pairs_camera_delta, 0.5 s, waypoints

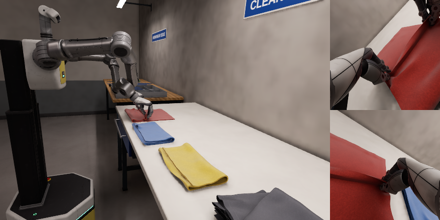R -118 40 1363, 12 95 30, 99 -13 -1, 0, tips 17 40 135, 24 54 135, 6 54 136, -11 52 131. L -199 -18 1583, 13 95 30, -99 12 4, 0, tips 17 -41 135, 27 -55 136, 5 -53 136, -11 -51 131. Base. Camera 1227, 3 -97 -24

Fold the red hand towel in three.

R: position x=+2 y=+1 z=-1 rotation rx=+0.1 ry=+0.1 rz=-0.2 thumb thumb_x=+4 thumb_y=+34 thumb_z=-15 index index_x=-4 index_y=-18 index_z=-8 middle middle_x=+0 middle_y=-9 middle_z=-4 ring ring_x=+0 ring_y=+0 ring_z=+0 | L: position x=+1 y=-2 z=+0 rotation rx=+0.0 ry=+0.1 rz=-0.4 thumb thumb_x=+4 thumb_y=-30 thumb_z=-14 index index_x=-6 index_y=+18 index_z=-8 middle middle_x=+1 middle_y=+11 middle_z=-6 ring ring_x=+0 ring_y=-1 ring_z=+0 | base forward=+0 left=+0 turn_left=+0.0
